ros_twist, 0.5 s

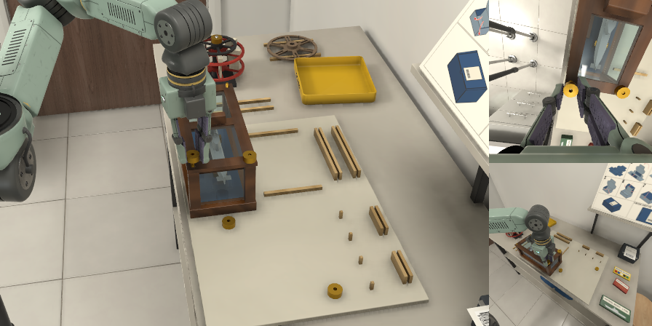R 557 25 168, 1 0 -100, 99 16 0, 24. Base. Camera 458 -913 891, 16 76 -62, 98 -20 0

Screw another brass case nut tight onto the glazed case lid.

twist: {linear: {x: -0.001, y: 0.007, z: -0.007}, angular: {x: 0.00, y: -0.01, z: 0.05}}
gripper: {position: 0.000}
cmd_vel: {linear: {x: 0.000, y: 0.000}, angular: {z: 0.000}}
